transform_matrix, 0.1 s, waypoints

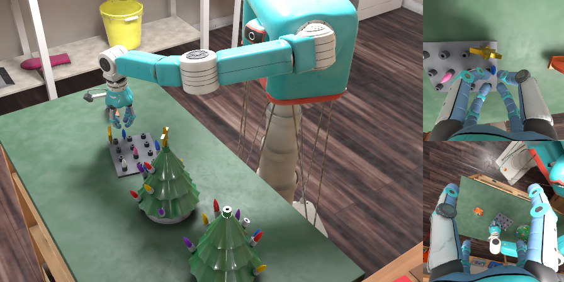R 340 -120 489, 0 0 -100, 1 100 0, 126, tips 0 -73 123, 72 0 123, 0 72 123, -72 0 123. L 564 116 73, 0 0 -100, 80 -60 0, 20, tips 0 16 123, 16 0 123, 0 -17 123, -16 0 123. Base. Camera 534 1375 970, -15 -77 -62, -98 18 1
right matrix: -1.000 0.011 -0.002 0.340 0.011 1.000 0.001 -0.120 0.002 0.001 -1.000 0.489; gripper: 0.126; thumb: 0.000 -0.073 0.123; index: 0.072 0.000 0.123; middle: 0.000 0.072 0.123; ring: -0.072 0.000 0.123
left matrix: 0.598 0.801 -0.002 0.564 0.801 -0.598 0.004 0.116 0.002 -0.004 -1.000 0.073; gripper: 0.020; thumb: 0.000 0.016 0.123; index: 0.016 0.000 0.123; middle: 0.000 -0.017 0.123; ring: -0.016 0.000 0.123
base: 0.000 0.000 0.000

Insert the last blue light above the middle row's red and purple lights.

right matrix: -1.000 0.002 -0.001 0.340 0.002 1.000 0.000 -0.120 0.001 0.000 -1.000 0.490
left matrix: 0.598 0.802 -0.005 0.563 0.802 -0.598 0.005 0.116 0.001 -0.007 -1.000 0.059; gripper: 0.018; thumb: 0.000 0.015 0.123
